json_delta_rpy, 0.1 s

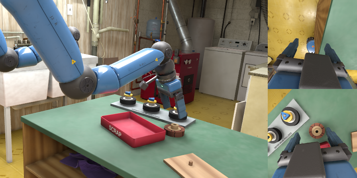R 649 -290 87, 33 -13 -93, -38 -93 0, 94. L 554 241 87, 0 0 -100, 0 -100 0, 94. Base. Camera -130 -800 385, 71 66 -25, 69 -72 8

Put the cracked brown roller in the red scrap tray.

{"right": {"position": {"x": -6.4, "y": -2.5, "z": -5.5}}}
